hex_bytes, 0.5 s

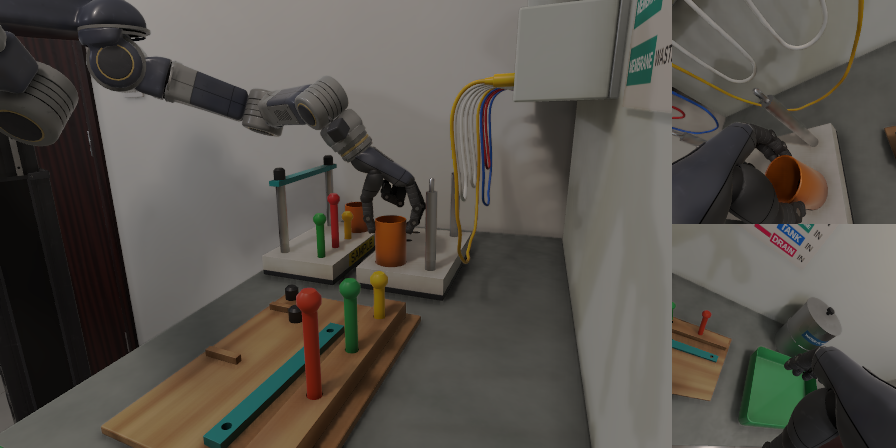R -322 -27 362, 0 100 0, 71 0 -71, 96, tips 15 -12 123, 21 106 124, 4 106 125, -13 107 122, -28 104 102. L 87 204 723, -1 100 0, -100 -1 2, 47, tips 15 -15 125, 24 -77 125, 7 -77 125, -10 -43 56, -22 -41 51. Base. Camera 312, -1 27 96, 100 4 0

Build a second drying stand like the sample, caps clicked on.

80080080080080080000080080080080080080080080080080080080080080080080680887A800800800AA6800800800800800800800800800800800800800800800800800800
